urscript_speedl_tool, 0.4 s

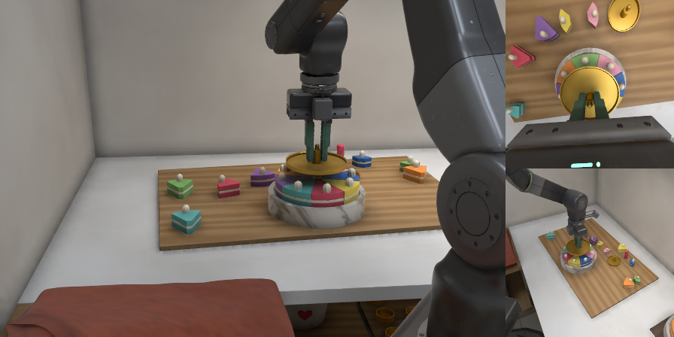R 119 343 1026, 0 100 0, 100 0 8, 15. Base. Camera 462, 0 34 94, 100 0 0

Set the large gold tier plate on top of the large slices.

speedl(in_tool([-0.003, 0.001, 0.010, 0.00, 0.00, 0.00]), a=5)
rq_move(255)
set_base([0.000, 0.000, 0.000])
